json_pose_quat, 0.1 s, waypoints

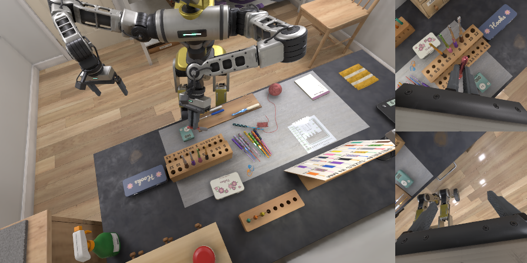R 323 -336 253, 0 0 -100, 0 -100 0, 110. L 452 11 202, 52 -12 -84, -48 -86 -18, 10. Base. Camera 822 113 835, -47 -12 -87, -6 99 -10
{"right": {"position": [0.323, -0.336, 0.253], "rotation": [0.000, 1.000, 0.000, 0.000], "gripper": 0.110}, "left": {"position": [0.452, 0.011, 0.202], "rotation": [0.017, -0.923, 0.265, -0.278], "gripper": 0.010}, "base": [0.000, 0.000, 0.000]}

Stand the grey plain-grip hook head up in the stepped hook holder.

{"right": {"position": [0.323, -0.335, 0.253]}, "left": {"position": [0.505, -0.028, 0.212], "rotation": [-0.009, -0.906, 0.199, -0.373], "gripper": 0.000}, "base": [0.000, 0.001, -0.001]}
